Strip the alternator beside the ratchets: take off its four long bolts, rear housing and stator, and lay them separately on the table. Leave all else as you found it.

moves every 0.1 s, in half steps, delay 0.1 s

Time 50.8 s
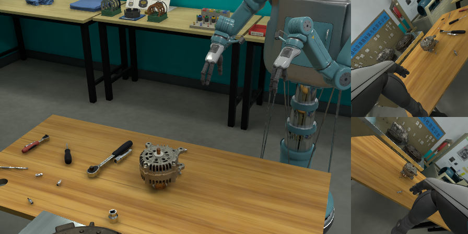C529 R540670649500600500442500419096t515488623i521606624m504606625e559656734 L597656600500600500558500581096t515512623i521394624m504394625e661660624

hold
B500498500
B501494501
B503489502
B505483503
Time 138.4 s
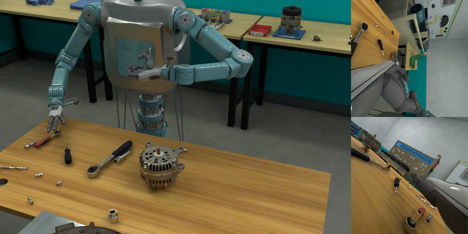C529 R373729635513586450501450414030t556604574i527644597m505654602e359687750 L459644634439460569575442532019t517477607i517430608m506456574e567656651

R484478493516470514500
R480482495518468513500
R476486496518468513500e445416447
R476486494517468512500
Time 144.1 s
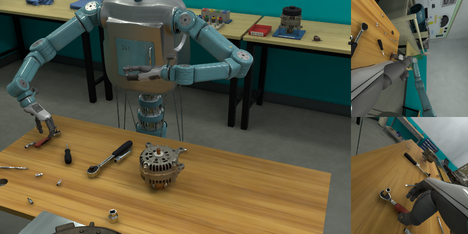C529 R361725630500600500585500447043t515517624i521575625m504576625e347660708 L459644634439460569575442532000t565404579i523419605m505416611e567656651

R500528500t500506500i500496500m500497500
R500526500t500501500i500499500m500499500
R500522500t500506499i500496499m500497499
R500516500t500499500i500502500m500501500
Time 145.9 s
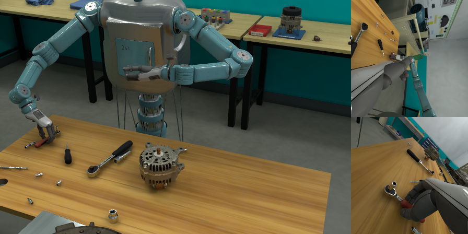C529 R361732630500600500585500447020t515529624i521564625m504562625e350663707 L459644634439460569575442532000t565404579i523419605m505416611e567656651

Ri500495500m500501500
Ri500495500
Rt501512497i500495498m500496499
Rt502523493i499490496m500492497
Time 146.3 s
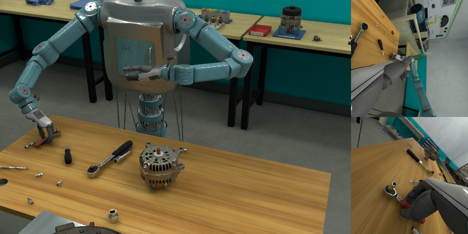C529 R361732630500600500585500447019t515527625i521560626m504563626e350663707 L459644634439460569575442532000t565404579i523419605m505416611e567656651

Rt503531489i499485493m500490496
Rt503528489i499484493
Ri499483493m501490496
hold
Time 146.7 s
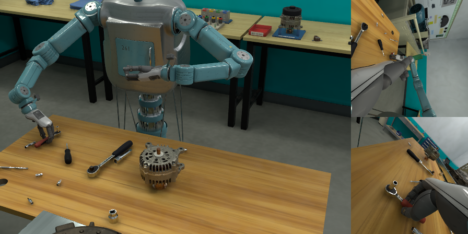C529 R361732630500600500585500447014t515532624i521560625m503561625e350663707 L459644634439460569575442532000t565404579i523419605m505416611e567656651

Ri500482493
hold
hold
hold
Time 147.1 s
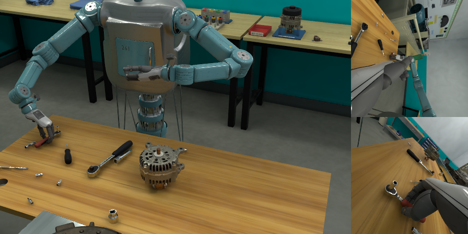C529 R361732630500600500585500447013t515532624i522560625m504561625e350663707 L459644634439460569575442532000t565404579i523419605m505416611e567656651

hold
hold
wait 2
R500490500 L490498493
R500480500 L481494485
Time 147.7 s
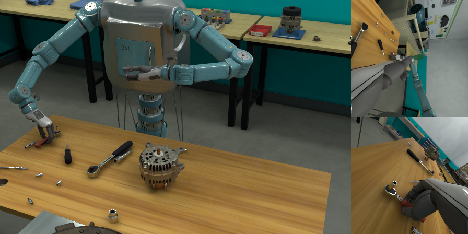C529 R361732630500600500585500447014t515532624i523560625m504561625e350663707 L459644634439460569575442532000t565404579i523419605m505416611e567656651

R500464500e481478507 L464490473
R503452499500498500500 L450484460
R506444501495496496500 L437480450
R514444502491494491500 L429478444
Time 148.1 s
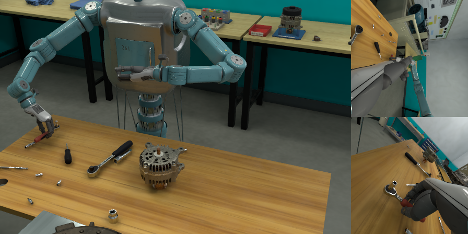C529 R362724630500600499585499448014t515532624i523560625m504561625e347660708 L451641627439460569575442532000t565404579i523419605m505416611e559659645

R526448505484490486500t503526490m500489495 L432478445
R535454505478486481500 L442482454
R541458505475486478500 L458488466
R543460506473484477500 L474492480
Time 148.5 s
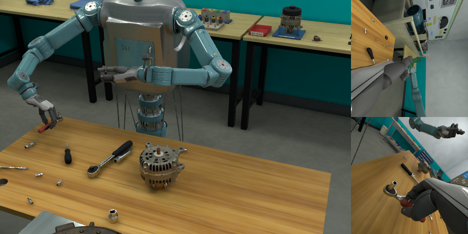C529 R368713631512598487588484455014t515532624i523560625m504561625e343659714 L437637616440460569575442532000t565404579i523419605m505416611e543659636

R543460506473484477500 L489496491
R543460506473484477500
R544460504473484477500 L500500500
R544462504473482477500
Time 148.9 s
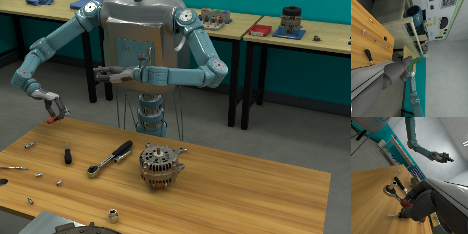C529 R378705631530591470588462471014t515532624i523559625m504561625e343663719 L435637615439460569575442532000t565404579i523419605m505416611e539659634

R544462504473482477500
R544462504473484477500 L500500500
R544462504473484477500e513518499
R544462504474484475500
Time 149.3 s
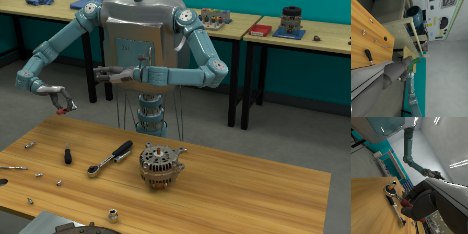C529 R388696632548577458582443491014t516532624i523559625m504561625e345668721 L435637614439460569575442532000t565404579i523419605m505416611e539659634

R542462504473484477500
R545464503473484477500
R545464503473482477500
R545464503475482478500
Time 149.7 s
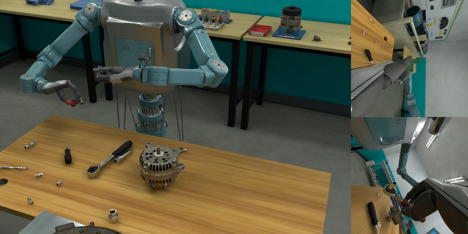C529 R398687632566558452571431513014t516532624i523559625m504561625e350672719 L435637615439460569575442532000t565404579i523419605m505416611e539659634

R545464503475484478500
R545464503473484477500
R545464503473484477500
R546464501473484477500
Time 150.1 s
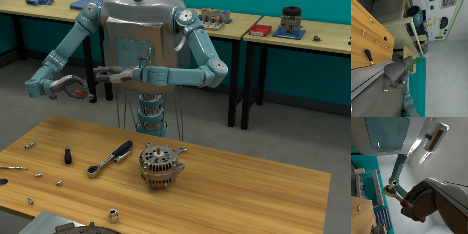C529 R408679633580536451556425535014t516532624i523559625m504561625e356677715 L435637615439460569575442532000t565404579i523419605m505416611e539659634

R546464501473484477500
R546464501473482477500e550516463
R542466499474484480500
R538470499478486481500
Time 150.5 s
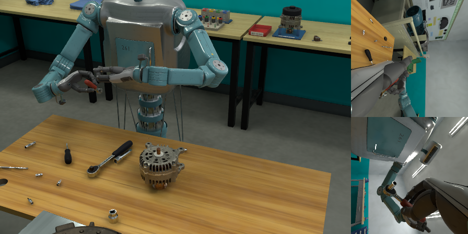C529 R418670633589513457537426555013t516532624i523559625m504561625e365680708 L435637615439460569575442532000t565404579i523419605m505416611e539659634

R529476500484490486500
R520484500491494491500
R509492500495498496500
hold
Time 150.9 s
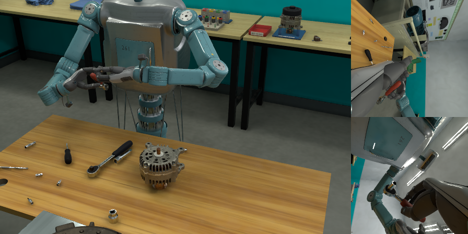C529 R423666633593500462527429565013t516532624i523559625m504561625e372681702 L435637615439460569575442532000t565404579i523419605m505416611e539659634

hold
Rt504526490i497482492
L497500501
L489500506
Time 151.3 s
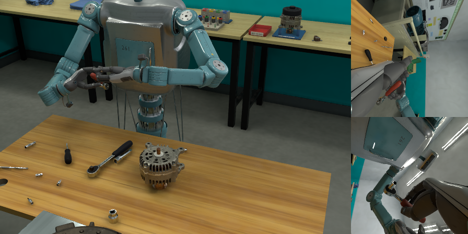C529 R423665633592500462527429565013t516532624i521560625m504560625e373681702 L435637615439460569575442532000t565404579i523419605m505416611e539659634

L473500512
L450502524e473500492
Rt501527490 L429504532e458502490
L419506538e451506491
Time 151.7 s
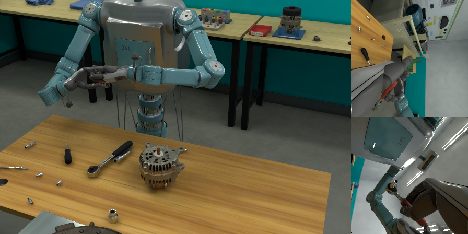C529 R423665633592500462527429565013t518531624i519559625m504559624e373681702 L427637618439460569575442532000t565404579i523419605m505416611e536659633

L422510542e452508494
L441518544e467510500
Rt500527490i501483493 L463524543e484514506
L487530538e502518510
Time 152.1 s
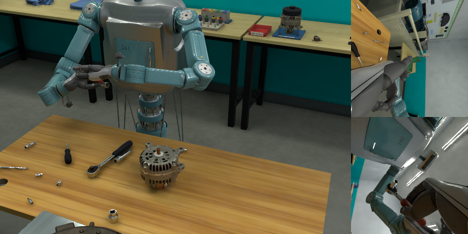C529 R423665633592500462527429565013t517531624i519559625m504558624e373681702 L413640627439460569575442532000t565404579i523419605m505416611e526661632

L504534535e516520514
R500500500 L510534531e520520513
Rt500527489m501492497 L512530527e518518513
L509522519e515512511
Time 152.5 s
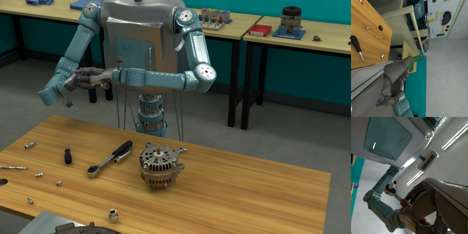C529 R423666633592500462527429565013t517531624i522559625m504559624e373681702 L413647634439460569575442532000t565404579i523419605m505416611e528665634

L505514513e510508507
Le505504504
hold
hold
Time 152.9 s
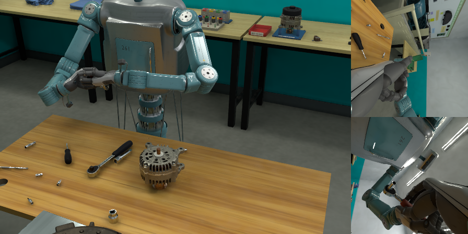C529 R423666633592500462527429565013t516531624i522559625m505559625e373681702 L414649636439460568575442532000t565404579i523419605m505416611e530667636

hold
Li499508497m500509496
Li499513493m500514492
Li499513493m500514492
L502500501i500511492m500512491
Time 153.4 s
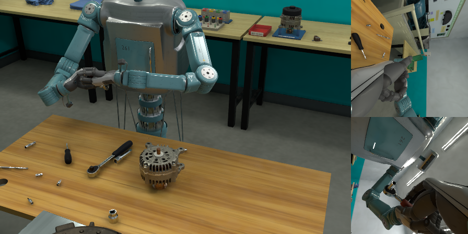C529 R423666633592500462527429565013t516531624i522559625m505559625e373681702 L414649636439460569575442532000t565404579i523427601m505424607e530667636

Li500509491m500511490
Li500508490m500509489
Li500507490m500508489
Li500506490m500507489
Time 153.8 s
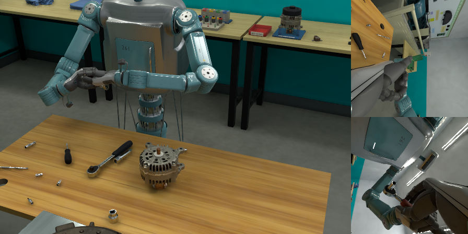C529 R423666633592500462527429565013t516531624i522559625m505559625e373681702 L414649636439460569575442532000t565404579i522440590m505439594e530667636

Li500506490m500507488
Li500506489m500507488
Li500505489m500506488
Li500500499m500500499
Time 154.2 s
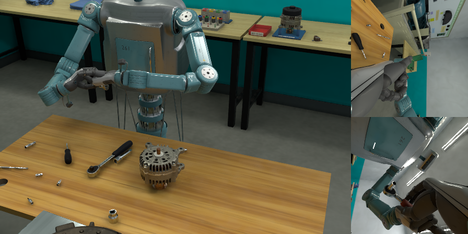C529 R423666633592500462527429565013t515532624i522559625m505560625e373681702 L414649636439460569575442532000t565404579i522448576m505448579e530667636

Lt498499500i500500499m500500499
Lt496499500i500500497m500500497
Lt496498500
Lt496498500i500500495m500500494
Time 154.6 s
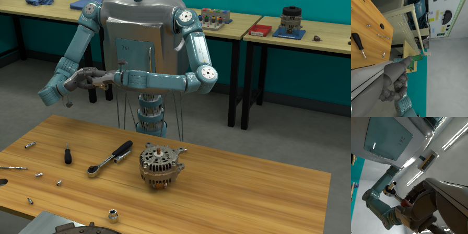C529 R423666633593500462527429565013t515532624i522559625m505560625e373681702 L414649636439460569575442532000t563403579i522450572m505450574e530667636

Lt495498499i500500495m500500494
Lt497499499i501500494m500500493
Lt498499499i501500494m500499493
Rm500490495 Lt498499499m500499495
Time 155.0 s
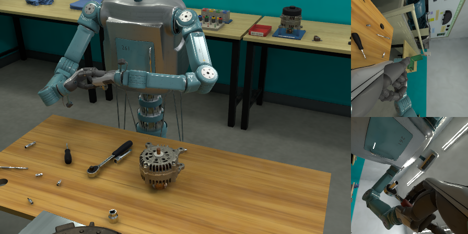C529 R423666633592500462527429565013t515532624i522559625m505560626e373681702 L414649636439460569575442532000t557401579i522451567m505451568e530667636

Lt497499500i500499494m500499493
L498502499i500499494
Lm500499493
L497500501i500498494m500498493
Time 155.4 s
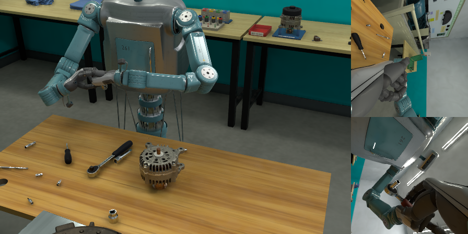C529 R423666633592501462527429565013t515532624i522559625m505560626e373681702 L414649636439460569575442532000t555400578i523453563m505453564e530667636

L497500501i500498494m500498493
L497502501m500498493
Rt503525490m500489494 L497502501i501498494m500498493
Rt503525490i498484493m500488494 L497502501
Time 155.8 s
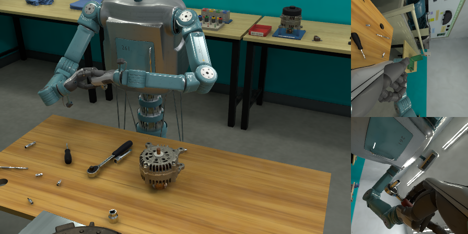C529 R423666633592501462527429565010t515534623i522557624m505560625e373681702 L413649637439460569574442533000t555400578i522455560m505455562e529667636

L498502499500500500500m500498493
Rt502520492i499488495 L498502499t502501500
Lt504502501m500497493
L501502498t507503501
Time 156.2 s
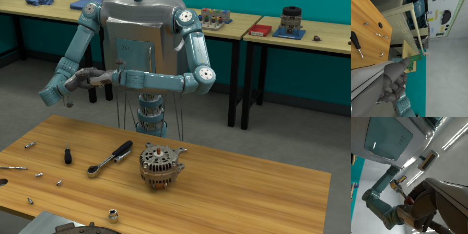C529 R424666633593500462527429565000t516540622i520553623m505555623e373681702 L412649637440459569575443532000t555400578i523456558m505457560e528667636

Rt501518493i499488495m499492497 L501502498t506503501m500497493
L498502499
hold
Rt501519492i500487495m501492496 Lt497498499m500497493
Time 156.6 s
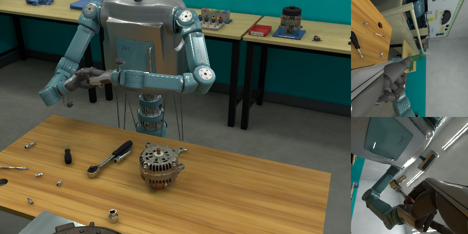C529 R424666633593500462527429565000t516541622i520552623m504553623e373681702 L411649638440459569575443532000t562404579i523456558m505457559e527667636

Lt495497499
Lt494497499
hold
Lt499499500
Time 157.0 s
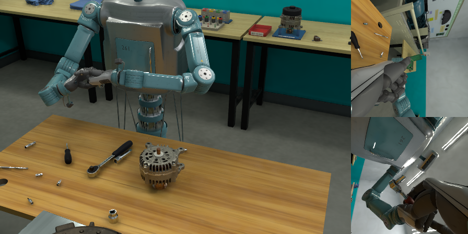C529 R424666633593500462527429565000t516541622i522552623m505552623e373681702 L411649638440459569575443532000t558402579i523457557m505458558e527667636

Lt502501500
Lt505502501
Rt501520492i498487494m500493497 Lt506503501
Rt500515494i498490496m500495498
Rt500505498i499497499m500498499
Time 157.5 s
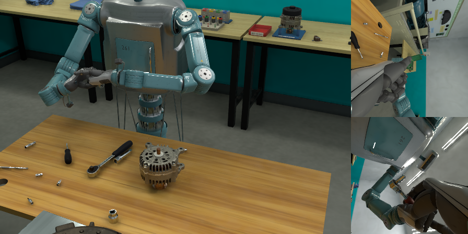C529 R424666633593500462527429565000t516540622i523552623m505552623e373681702 L411649638440459569575443532000t563404579i523457557m505458558e527667636

Rt500499500i500501500m500501500
Rt500499500m500502500
Rt500499500i500501500
Rt500499499i500502499m500502499
Rt499495500i500506500m500507500
Rt499486501i500515501m500516500
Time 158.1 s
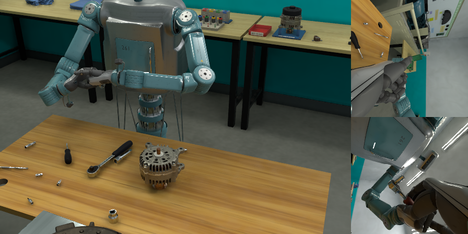C529 R424665633592500462527429565004t516536623i522555624m505555624e373681702 L411649638440459569575443532000t564404580i523457557m505458558e527667636

Rt499478501i500524501m499521500
Rt499476500i499522501m499521500
Rt500484500i499515501m499515501
Rt500493500m500507501
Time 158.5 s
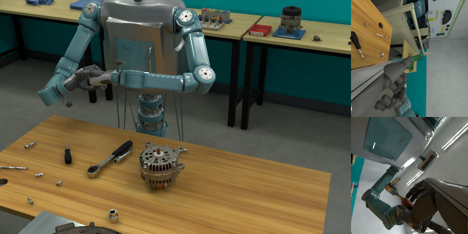C529 R423665633592500462527429565046t515516624i522577625m504577624e373681702 L411649637439460569575442532000t564404580i523457557m505459557e527667636

hold
hold
hold
hold
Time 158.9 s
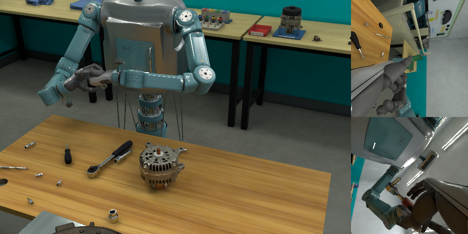C529 R423666633592500462527429565060t515509624i521584626m504584625e373681702 L411649637439460569575442532000t564404580i523457557m505459557e527667636

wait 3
R492500503
R481500507
R467500516
R453500521 L501498498
R440500526 L500494489
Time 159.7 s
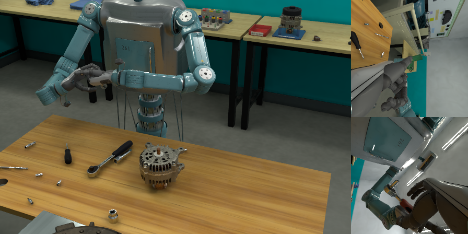C529 R419666635592500462527429565060t515509624i521584626m504584625e371681704 L411649637439460569575442532000t564404580i523457557m505459557e527667636

R433500527e464492521 L499490473
R436500526 L498482451
R444500523 L499472429
R461500518 L501464410
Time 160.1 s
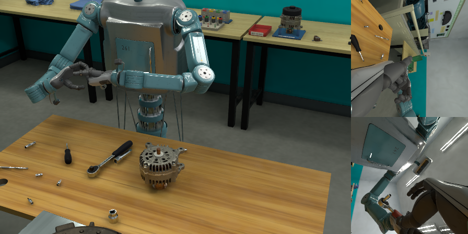C529 R406666640592500462527429565060t515509624i521584626m504584625e364680708 L411647632439460569575442532000t564404580i523457557m505459557e526666635

R475500511 L502462402
L501464406
R496500500 L499470419e461458480
R500500500 L500478441
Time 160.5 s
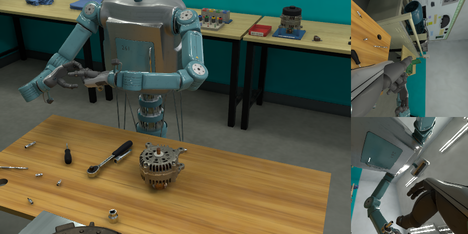C529 R400666643592500462527429565060t515509624i521584626m504584625e362679710 L412640612440460569575442532000t564404580i523457557m505459557e517659630

L501486463
L499492482
hold
hold
